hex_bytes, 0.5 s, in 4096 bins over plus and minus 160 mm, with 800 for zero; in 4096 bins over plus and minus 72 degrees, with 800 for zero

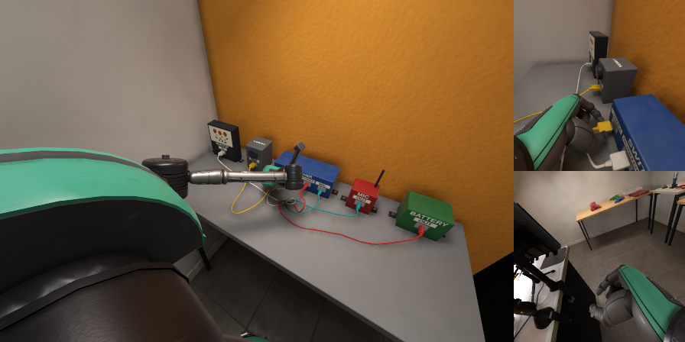R 696 313 66, 62 63 47, 50 15 -86, 10, tips 15 29 124, 15 65 125, 7 44 74, -10 40 66, -21 39 60. L 67 504 568, 31 78 54, 87 -1 -49, 5, tips 15 -34 124, 19 -64 126, 6 -45 62, -10 -43 56, -22 -42 51. Base. Head 43 38. Camera 552, -2 64 77, 100 3 0

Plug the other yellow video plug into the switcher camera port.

800800800800800800E48800800800800800800800800800800800800800800800800800800800800800FFF7EA81880A7EC7C581B800800800800800800800800800800800800800800
